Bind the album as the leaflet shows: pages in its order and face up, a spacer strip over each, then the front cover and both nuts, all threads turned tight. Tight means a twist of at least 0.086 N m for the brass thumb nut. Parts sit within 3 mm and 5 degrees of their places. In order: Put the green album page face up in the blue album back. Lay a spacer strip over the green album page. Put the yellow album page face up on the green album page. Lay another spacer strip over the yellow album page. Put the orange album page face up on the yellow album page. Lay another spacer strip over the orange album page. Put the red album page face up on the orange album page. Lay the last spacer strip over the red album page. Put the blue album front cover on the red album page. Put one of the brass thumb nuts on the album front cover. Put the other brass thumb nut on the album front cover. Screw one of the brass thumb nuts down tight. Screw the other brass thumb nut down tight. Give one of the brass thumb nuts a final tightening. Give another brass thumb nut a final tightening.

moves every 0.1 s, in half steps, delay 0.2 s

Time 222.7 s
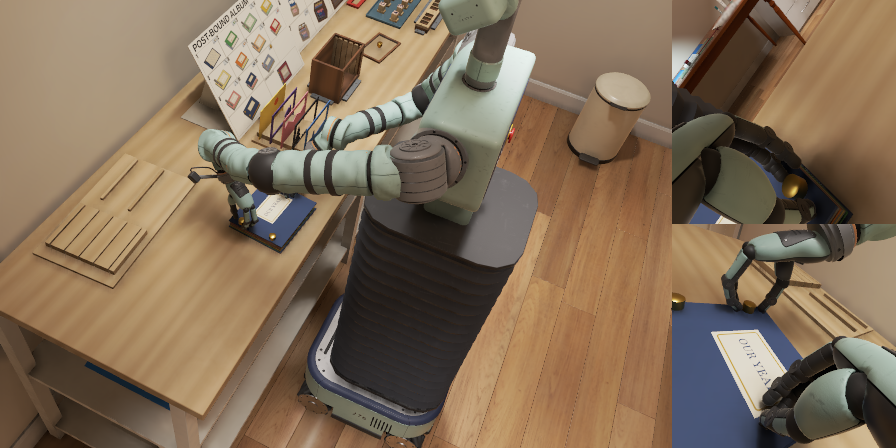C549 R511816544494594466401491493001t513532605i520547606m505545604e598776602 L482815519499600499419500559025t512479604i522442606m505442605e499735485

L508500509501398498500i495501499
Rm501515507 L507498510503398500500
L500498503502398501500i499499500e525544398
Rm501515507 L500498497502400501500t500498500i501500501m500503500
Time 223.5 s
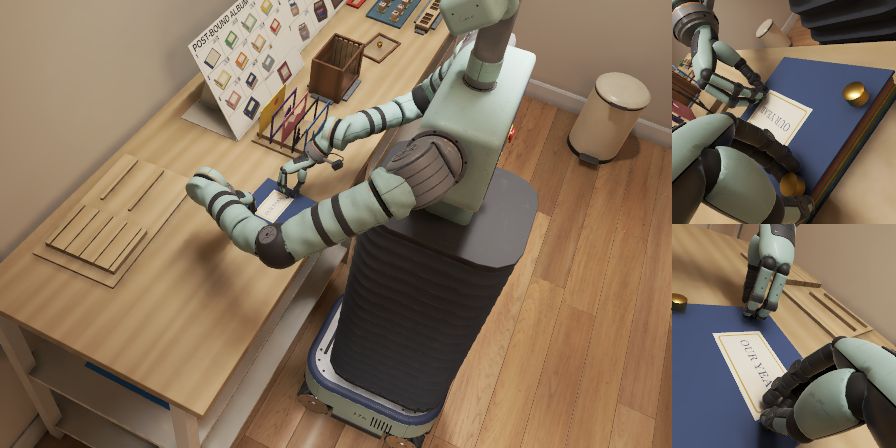C549 R511816544494594467401491493001t513533605i520547606m505545604e598776602 L483815519501600499439499421018t513476604i520444606m506445606e505749450

Rm502516507 L498498499502490501500t500496500i500505500m500500499
Rm502517507 L498498499t500496500i500499500
Lt500496500
Lt500498499i499504499m500502499
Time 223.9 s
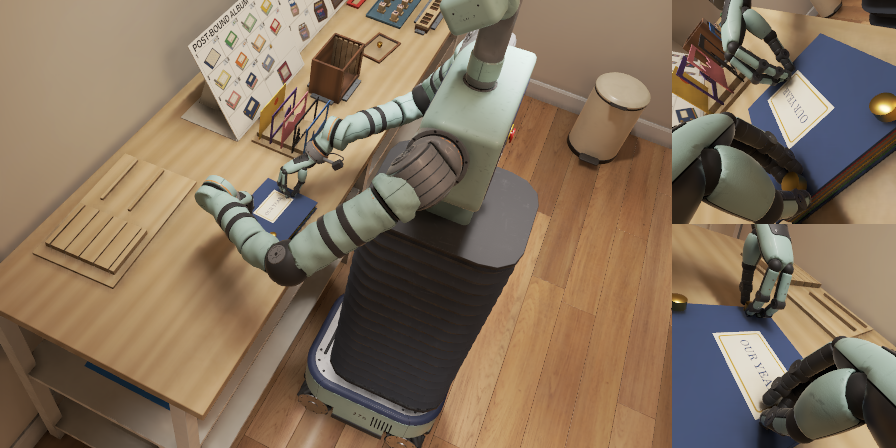C549 R511816544494594467401491493001t513533605i520547606m505545604e598776602 L482815519501600500458500409013t513471604i520448606m505444605e510753442

Rm501518507 L500498500500508500500t500493498i499508498m500504499
L500500500500544500500t501490496i499510497m500506498
L499500502500582500500
Rm501519507 L499498502500598500500t501489496i499507498m500506498
L499498502499600502500t501487495
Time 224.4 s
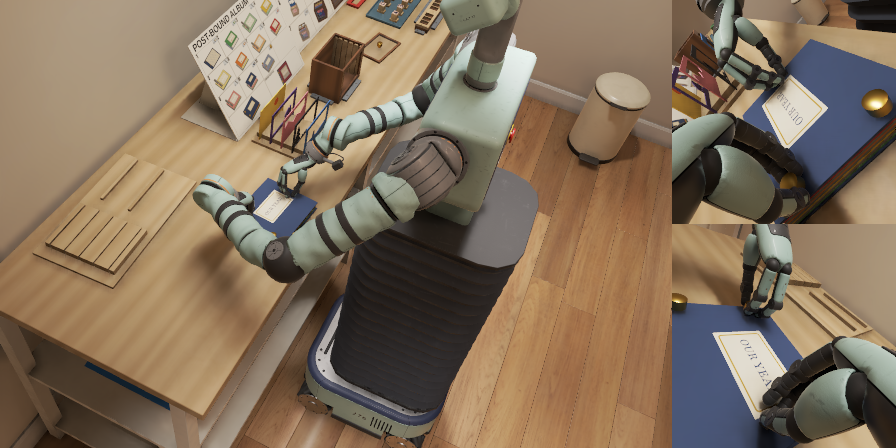C549 R511816544494594467401491493001t513533605i520547606m505546604e598776602 L483815519500600500445500416010t513470604i520449605m506445605e508752445

L500498500499600502500t501485495i499507498m499506498
L500498500497602500500t501484494
Rm501520508 L500498500497602500500
L502498501497602500500i499504499
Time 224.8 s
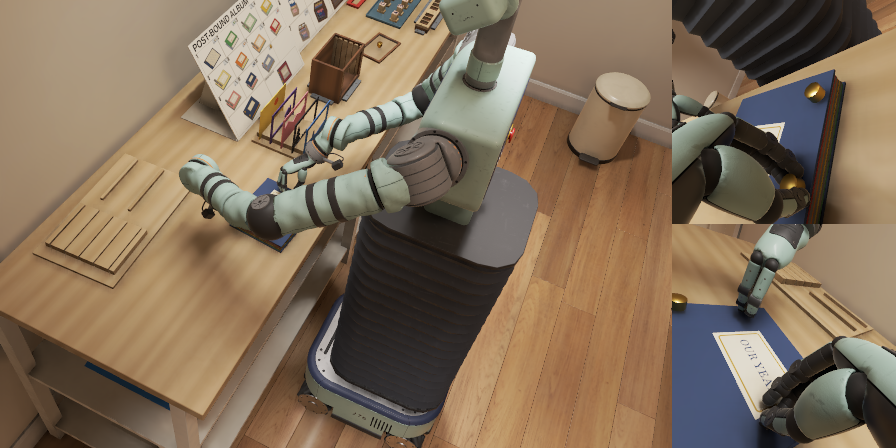C549 R511816544494594467401491493001t513532605i520547606m505546604e598776602 L482815519500600501403500477009t513470604i520451605m505447605e500742465

L503496502497602500500
Rm501521508 L504496501498602499500
L504498498498602499500e500478530
L503498500499602502500t497485494
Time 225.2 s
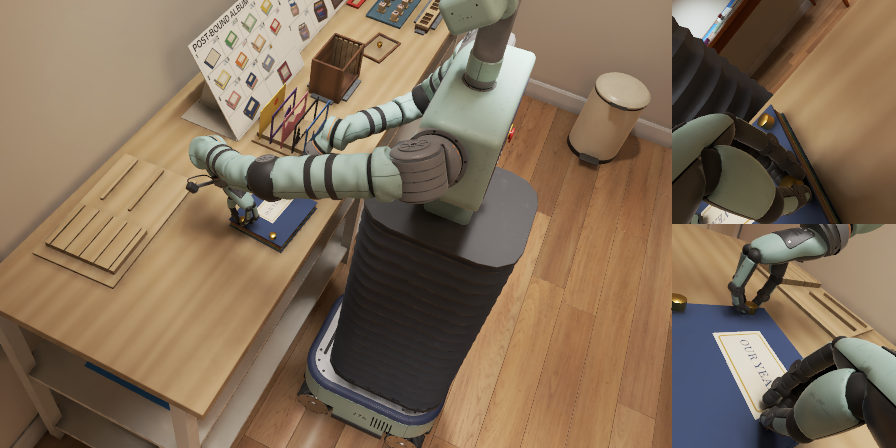C549 R511815544494594466401491493001t513532605i520547606m505545605e599776602 L482815519500600500414500551007t515469604i520453605m504448604e499735483

Rm501522508 L503496500499602502500
Rm501522507 L504496498499602502500
R503518500 L502498497500602500500
L501498498498596499500t498489496i499503499m501504498
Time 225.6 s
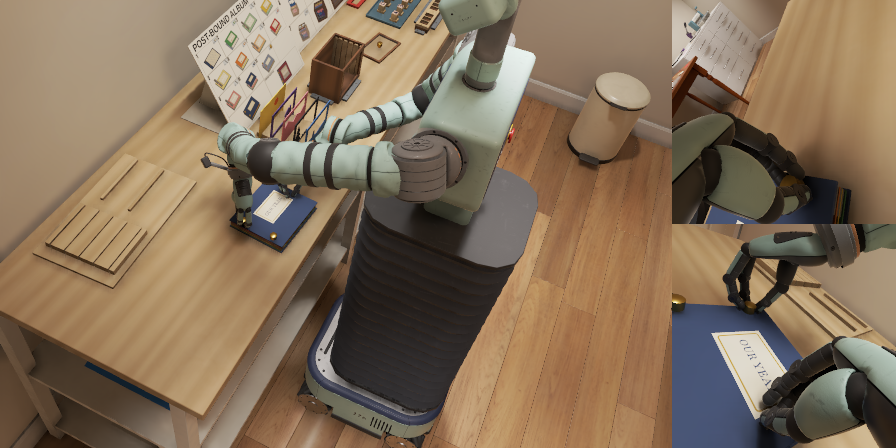C549 R511815544494594466401491493001t513532605i520547606m505546605e599776602 L482815520500600500475500597007t515469604i520453605m504447605e498729488

R500518500 L501498498498564499500t499496499i500501500m500501500e493482492
Lt500501500i500499500m500499500
L500498497500468500500t500501500i500499500
L500498497500422500500t500501500i500498500m500498500
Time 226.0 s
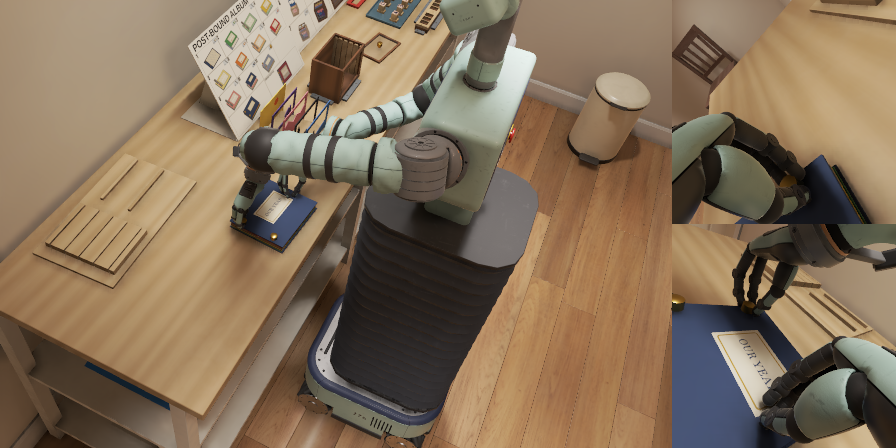C549 R512815544494594466401491493002t513532605i520547606m506548606e599776602 L482815520500600499539501592007t515470604i520453605m505447605e496723487

Rm501519507 L500498497502402501500t500501500i500497500m500497500
L501500498500400500500t500505500i500493500m500495500
L500500500501400498500t499506500i500492500
Rm500519506 L498498499502400501500i500493500m501499500
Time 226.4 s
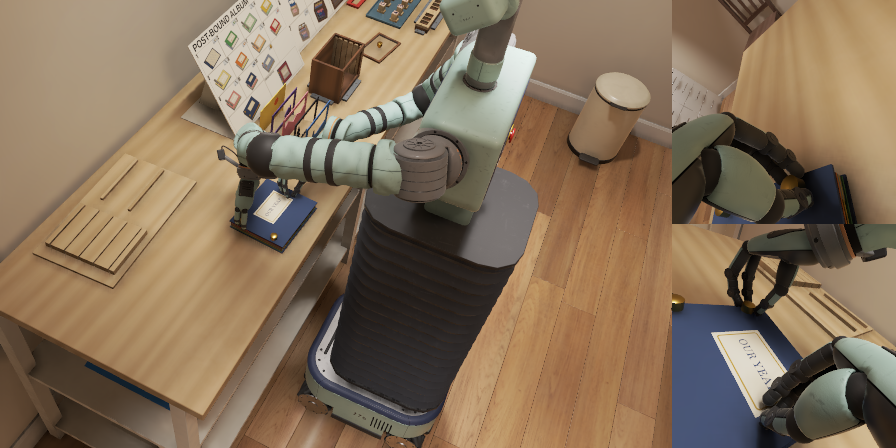C549 R512815544494594466401491493002t513532605i520547606m506547606e599776602 L482815519499600500493500600012t515472605i520450605m505445605e497728488

L498498499500402500500t498503500i500497500m501502500
L498500499501402498500
L498500499500400500500m500501500
L498500499502400501500e502534426
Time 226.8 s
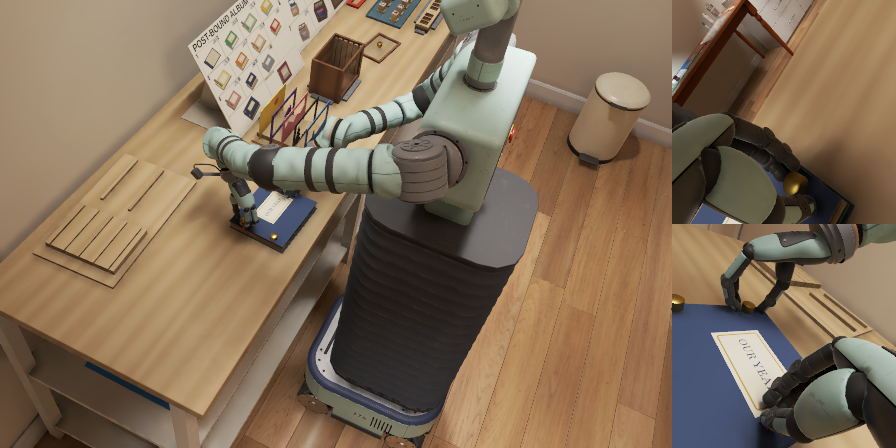C549 R512815544494594466401491493002t513532605i520547606m505547606e599776602 L483815519500600500419500559023t513478605i520442605m505443605e499735483

L500500497502400501500
L498500496502400501500
L498500499502402501500
L497498500503400500500t500497500i500502500m500502500
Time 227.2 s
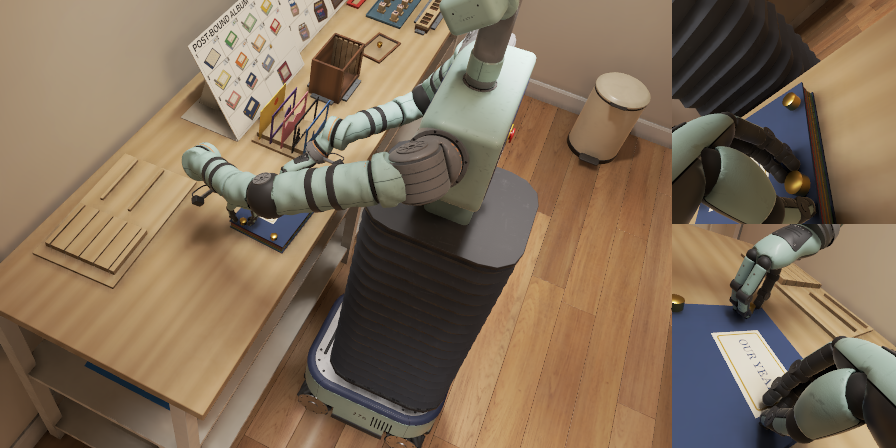C549 R512815544494594466401491493002t513532605i520547606m505547605e599776602 L483815519500600499400500494023t513478605i520442605m505443605e499741471

Rm500518507 L497498500502400501500t500495500i500505500m500504500
L500498500502406501500t500495500m500504500
L500498500503436502500t500495500i500505500m500504500
Rm501518506 L499498502503472502500t500495500i500505500m500504500
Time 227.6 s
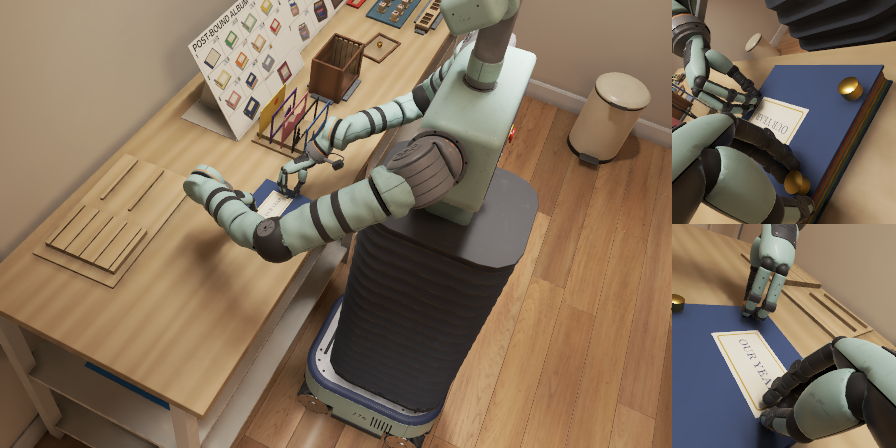C549 R512815544494594466401491493002t513532605i520547606m505547605e599776602 L482815519501600498432499426019t513476605i520444605m505445605e505749450

L499498502502492501500t500497500i499500500m500504500
Rm501517506 L498498503502498501500t500501500m500504501
Lt500498499i499503499m501500500
Lt501491498i499507499m500502499
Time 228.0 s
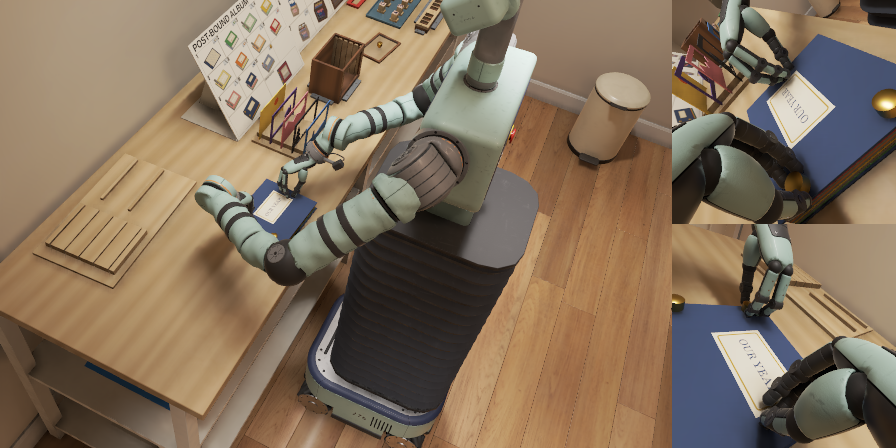C549 R512815544494594466401491493002t513532605i520547606m505548606e599776602 L482815519500600500458500409012t513473605i521447606m505449605e510753442

L500500500500508500500t501488496i499508498m500502498
L500500500500544500500t500490498i499506499
L502500501500582500500t501490497i499507498
Rm501515506 L499500502498598499500t502488497m499503499
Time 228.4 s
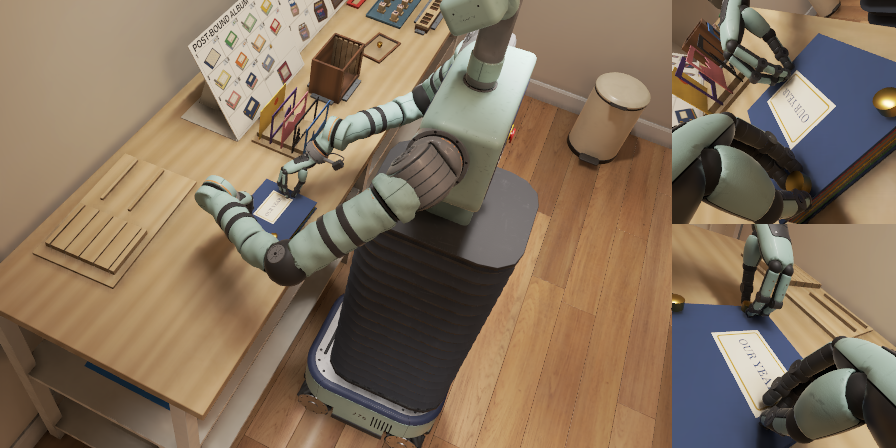C549 R512815544494594466401491493002t513532605i520547606m505548605e599776602 L482815519500600500456500410011t513472605i520448606m506450605e510753443

L499500502498600499500t503486495i499508497m499504498
Rm500514506 L499500502499602502500t502485495m500505498
L500500500499602502500t501484494i498510497
Rm500514505 L500498500497600500500t500484494i498510497m500505498
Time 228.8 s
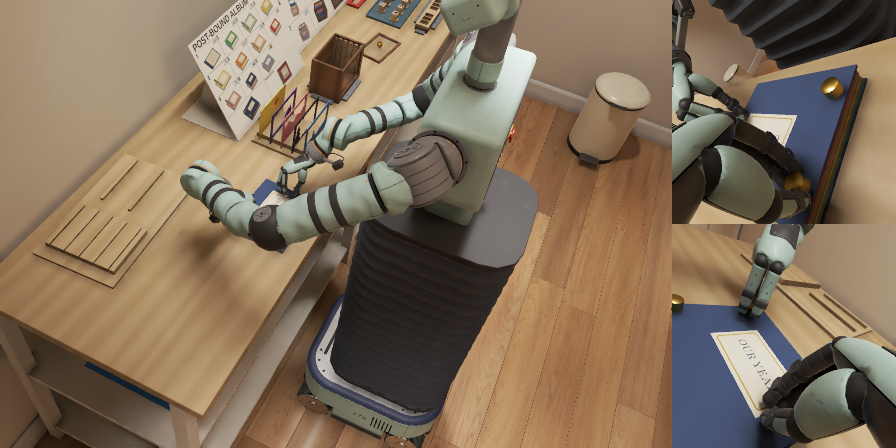C549 R511815544493594466401490493003t513532605i520547606m506549606e599776602 L482815519500600501409501459010t513472605i520448606m505451605e501744460

R503518500m500513505 L498498499497600500500
L498498499499602502500m500506497
Rm500512505 L498498499500602500500e503480545
L497498498500600500500
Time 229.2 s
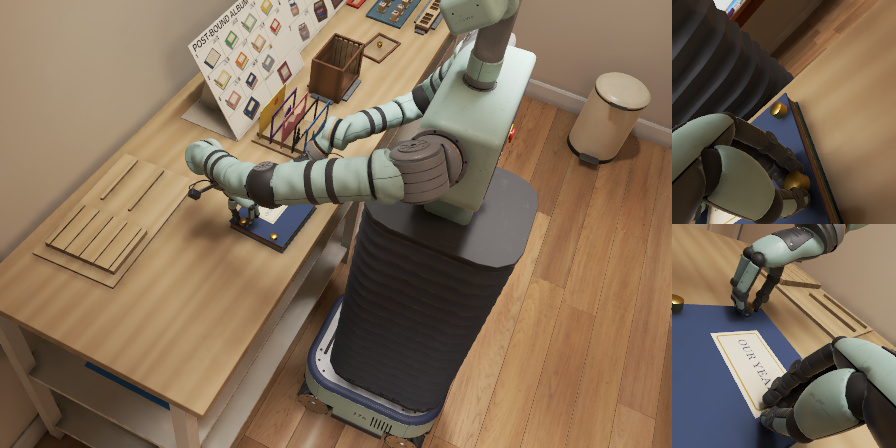C549 R511815544493594466401490493003t513532605i520547606m506549606e599776602 L483815519500600500406500534009t512471604i520448606m505450605e499737480

Rm500511505 L497498498499600502500
Rm500510505 L496498499499600502500
L496498499500602500500
Rm500509505 L497498498500602500500
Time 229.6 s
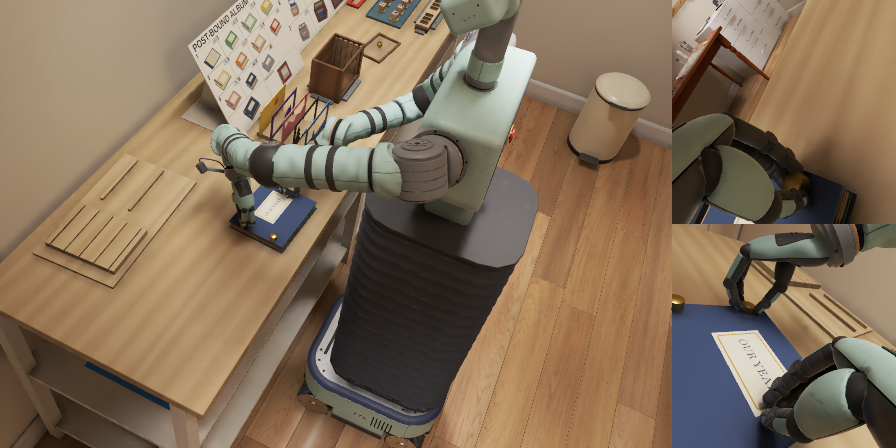C549 R512815544493594466401490493003t513532605i520547606m506549606e599776602 L483815519500600500457500590009t511471604i520448606m505450605e499731487

Rm500508504 L497498498502594501500t503488496i499507498m500505498
L498498499501564498500t501495499i500502499m500502499
Rm499507504 L500498500501522498500t501500500i500499500m500499500
Rm499506504 L499498502503466500500t500501500i500498500m500498500e502516497
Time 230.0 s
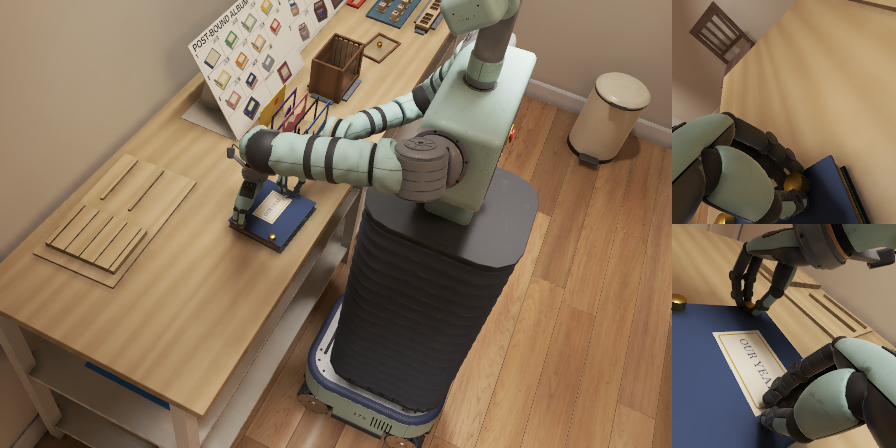C549 R511815544493594466401490493003t513532605i520547606m506550607e599776602 L482815519499600499531501595009t511472604i520449606m505450605e496724488

L499498502502420501500t500501500i499498500m500497500
L500498500500402500500t500502500i500497500m500497500
Rm500506504 L500500500501400498500t500505500i500495500m500494500
L501498498501400498500t501505499i500496500
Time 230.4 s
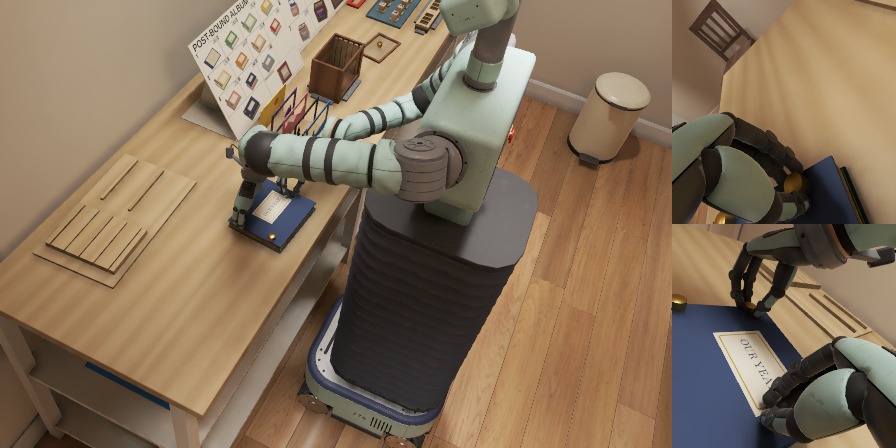C549 R511815544493594466401490493003t513532605i520547606m505549606e598776602 L482815519499600500512500599014t511474605i521447606m505448605e497726488

Rm500505504 L501498498500400500500t502504499m500497500
Rm500505503 L501500498500400500500t502502500i499500500
L501500498500400500500t501500500
L501500498502400501500
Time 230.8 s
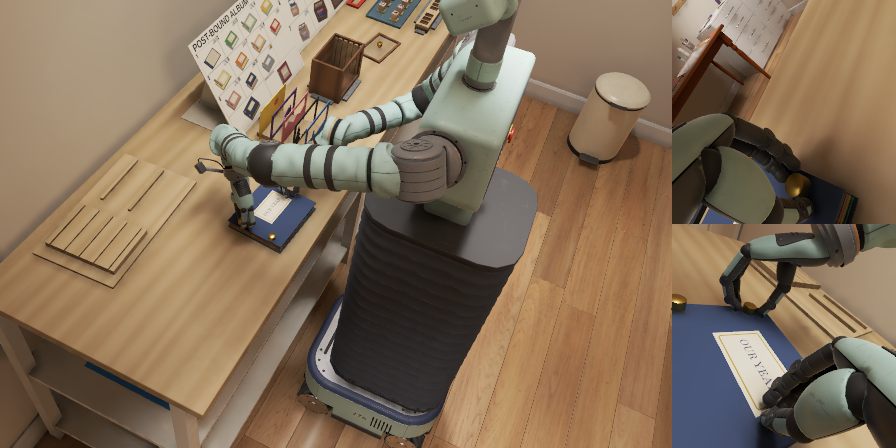C549 R511815544493594466401490493002t513532605i520547606m505548606e598776602 L482815519500600499432500573023t512478604i520442606m505443605e499734485

L500500500502402501500e502534428
L500500500503402500500
L500498497502400501500i500500499
R504518501m500504504 L501498498502400501500
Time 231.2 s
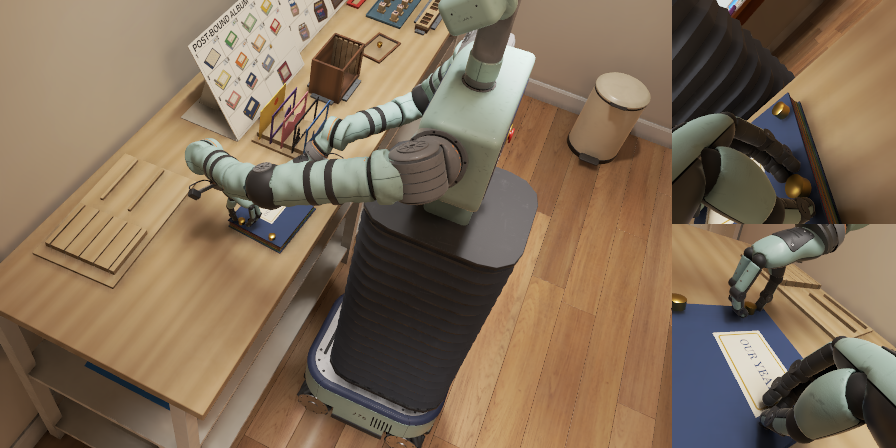C549 R511815544493594466401490492002t513532605i520547606m505548605e598776602 L482815519500600499401500514023t513478604i520443606m505443605e499739476

Rm500504504 L500500500502400501500t500498500i500504500m500502500
L500498500502400501500t500496500m500505500
L500498500503404502500
Rm500505503 L499498502503436502500t500496500i500505500m500505500
